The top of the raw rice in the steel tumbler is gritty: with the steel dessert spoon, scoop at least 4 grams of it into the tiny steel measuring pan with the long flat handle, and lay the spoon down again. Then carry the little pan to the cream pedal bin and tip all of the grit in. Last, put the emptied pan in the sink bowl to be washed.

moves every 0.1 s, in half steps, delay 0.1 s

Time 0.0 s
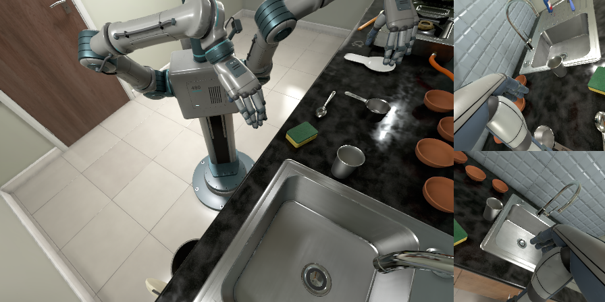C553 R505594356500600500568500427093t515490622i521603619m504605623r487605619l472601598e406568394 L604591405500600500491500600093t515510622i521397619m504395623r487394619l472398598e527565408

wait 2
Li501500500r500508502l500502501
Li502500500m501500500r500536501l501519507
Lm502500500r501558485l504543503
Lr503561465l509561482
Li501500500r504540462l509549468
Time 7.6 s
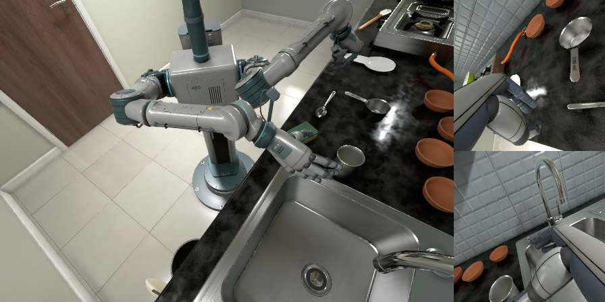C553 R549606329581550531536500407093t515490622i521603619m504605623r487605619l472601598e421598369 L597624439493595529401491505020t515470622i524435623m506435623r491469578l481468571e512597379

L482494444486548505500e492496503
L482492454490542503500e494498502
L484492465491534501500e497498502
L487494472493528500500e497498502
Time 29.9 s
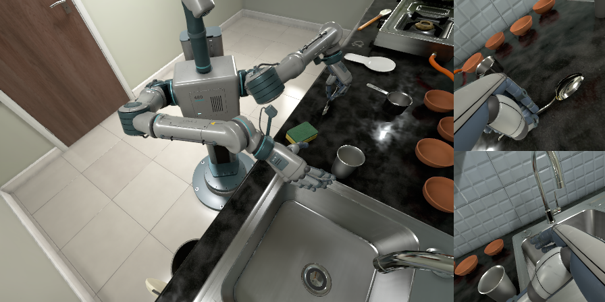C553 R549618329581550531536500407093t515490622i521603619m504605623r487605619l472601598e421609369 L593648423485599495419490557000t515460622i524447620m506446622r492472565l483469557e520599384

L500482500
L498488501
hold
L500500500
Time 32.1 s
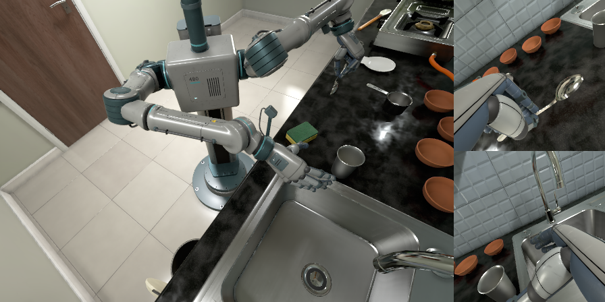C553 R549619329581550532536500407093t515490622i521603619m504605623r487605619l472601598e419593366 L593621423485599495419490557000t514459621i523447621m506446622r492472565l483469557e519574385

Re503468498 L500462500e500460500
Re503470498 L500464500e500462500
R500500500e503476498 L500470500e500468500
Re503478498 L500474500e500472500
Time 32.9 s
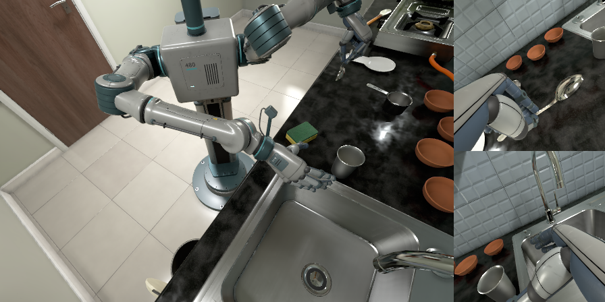C553 R549618329581550532537500407093t515490622i521603619m504605623r487605619l472601598e420582365 L593608423485599495419490557000t514459621i523447621m506446622r492472565l483469557e519561385

hold
L500498500
hold
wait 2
Rt500503501i500498501m500499500r500495500l500497502 L497500500500498503500
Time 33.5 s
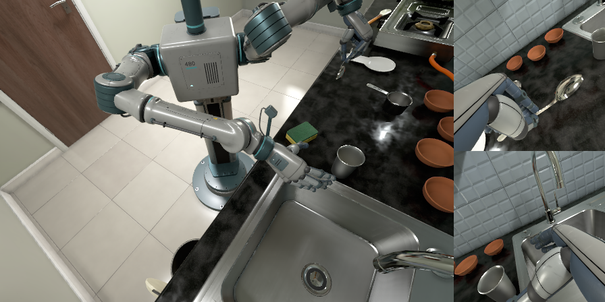C553 R549618329581550532536500407093t515490622i521603619m504605623r487605619l472601598e420582365 L593607423485599495419490557000t514459621i523447621m506446622r492472565l483469557e519560385

Rt500516502i500493502m500495501 L494502499502496506500
Rt500504501i500498501m500499500 L494502499504492512500t501481491
Rt501517501i500492502m500495501 L492502499505488516500
Rt500495498i500501500m500498499 L487504499505486521500
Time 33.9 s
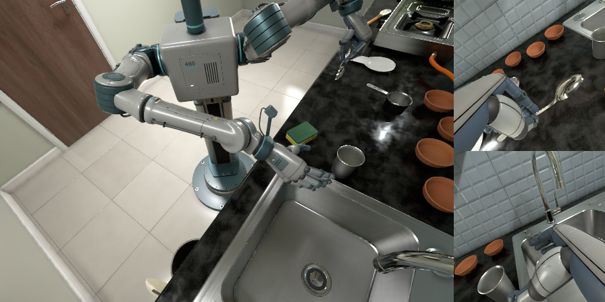C553 R549618329581550532536500407087t515499624i521599620m504602623r488600620l472599600e420582365 L591607423479598496417484553000t514459621i523447621m506446622r492472565l483469557e519560385

Rt500506500i500497501m500498500 L484506499506484525500
Rt500491498i500503499 L482508498506480528500e506504495
L482508498507480530500
L483508497509480530500
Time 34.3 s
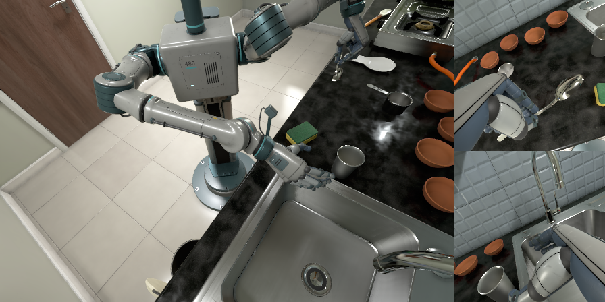C553 R549618329581550532536500407082t515502623i521597621m504600623r488600619l472598600e420582365 L588608423464593496415469543000t514459621i523447621m506446622r492472565l483469557e520561384

L482508498507480530500
Rt500499500 L479508498507480530500
L480508500507480530500e511498502
L482508498507480530500e516500501
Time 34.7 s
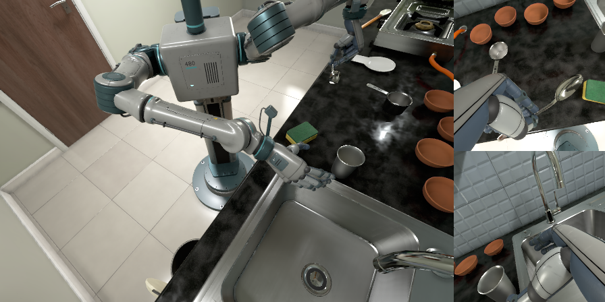C553 R549618329581550532536500407090t515495622i521599620m504600623r488600619l472598600e420582365 L582610422442581494420445526000t514459621i523447621m506446622r492472565l483469557e521560385

L482510498507478530500
L482508498508480529500
R500500500 L481508501508480529500
R504502502 L480510502507480530500
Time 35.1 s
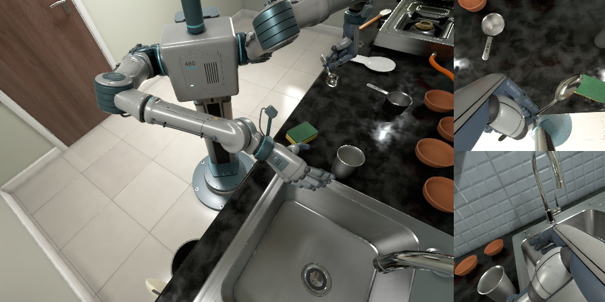C553 R549618329581550532536500407090t515495622i521599620m504600623r488600619l472598600e420582365 L578611422429569489430430512000t514459621i523447621m506446622r492472565l483469557e524559386

R512506506 L480510500507480530500
R521512509 L482510498507480530500e519494509
R528516512500502500500 L480510500507480530500e520494508
R533520515 L480510500507480530500e520490510
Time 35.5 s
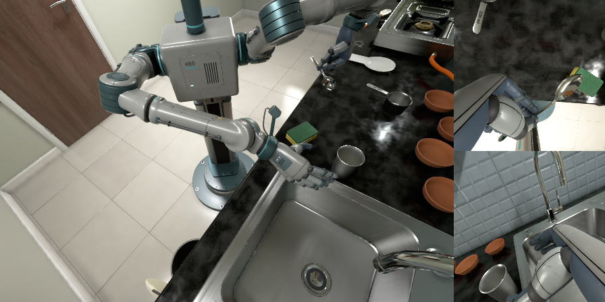C553 R552620330581550532536500407090t515495622i521599620m504600623r488600619l472598600e423582365 L572613421416550479449414497000t514459621i523447621m506446622r492472565l483469557e528557388

R537522517 L478510501507480530500e519488513
R541524519500502500500 L480510502507482527500e518490514
R541524519 L481508501507482527500e518490514
R536520516 L483506500505484524500e515492511
